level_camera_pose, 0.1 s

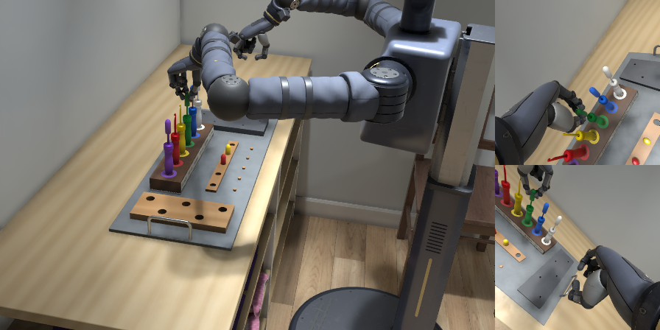R 40 627 1745, 0 100 0, -100 0 -2, 11, tips 17 28 106, 18 66 108, 6 44 74, -10 40 66, -21 39 59. L -136 652 1513, -1 100 1, 79 2 -61, 7, tips 15 -34 124, 24 -55 126, 6 -58 125, -10 -41 60, -21 -40 55. Base. Camera 854, 2 50 87, 100 -5 0
R510657686500600500400500498011t500500500i500500500m500500500r500500500l500500500 L466663628499600501579502439007t500500500i500500500m500500500r500500500l500500500 B500500500

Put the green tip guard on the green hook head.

R510657686500600500400500498012t500499500l501500499 L466663628498600501580502440000t500497499i499503499m500501500
